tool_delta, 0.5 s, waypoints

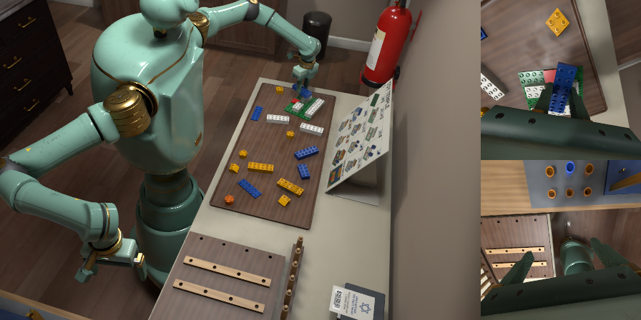R -273 865 458, 0 100 0, -99 0 11, 110. L 302 1012 1441, -1 100 1, 81 0 59, 31. Base. Camera 1091, 2 72 70, 100 -2 0

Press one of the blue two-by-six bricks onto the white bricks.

R501500500 L460538510500500464490 B500500500
